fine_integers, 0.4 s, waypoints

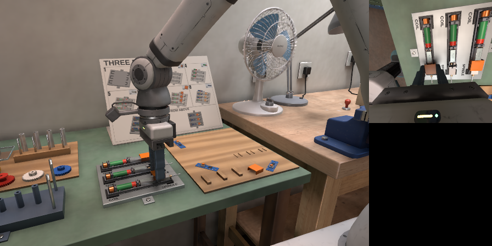R 392 311 881, -9 0 -100, 99 6 -9, 27. Camera -95 420 1172, 89 -32 -33, -34 -94 0
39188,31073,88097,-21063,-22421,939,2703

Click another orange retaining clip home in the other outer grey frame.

39013,31154,87410,-21448,-22855,89,3
